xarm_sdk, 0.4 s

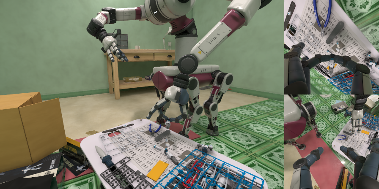R 559 115 618, -53 42 -74, 59 81 3, 44, tips 0 -32 145, 23 102 129, 0 30 147, -23 100 132. L 485 434 365, 30 -9 -95, -75 59 -29, 6, tips 0 14 129, 23 -77 145, 0 -10 131, -23 -78 145. Camera 788 868 608, -39 -89 -24, -91 41 -3
right.set_servo_cartesian([559.1, 114.7, 618.0, 177.4, -42.5, 145.5])
right.set_gripper_position(300)
right.move_thumb(0.0, -31.7, 145.0)
right.move_index(23.0, 102.1, 129.5)
right.move_middle(0.0, 30.4, 146.6)
right.move_ring(-23.0, 99.8, 131.7)
left.set_servo_cartesian([484.6, 433.6, 364.7, -162.8, 6.5, -125.9])
left.set_gripper_position(43)
left.move_thumb(0.0, 14.3, 128.9)
left.move_index(23.0, -77.2, 144.8)
left.move_middle(0.0, -9.8, 130.5)
left.move_ring(-23.0, -77.7, 144.8)

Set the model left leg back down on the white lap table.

right.set_servo_cartesian([559.2, 114.7, 618.6, 177.3, -42.5, 145.5])
right.set_gripper_position(304)
right.move_thumb(0.0, -32.5, 144.5)
right.move_index(23.0, 101.5, 129.5)
right.move_middle(0.0, 30.9, 146.5)
right.move_ring(-23.0, 103.4, 128.1)
left.set_servo_cartesian([491.7, 473.7, 323.9, -167.0, 1.6, -110.0])
left.set_gripper_position(0)
left.move_thumb(0.0, 8.3, 125.2)
left.move_index(23.0, -77.9, 144.7)
left.move_middle(0.0, 0.1, 125.1)
left.move_ring(-23.0, -77.4, 145.0)
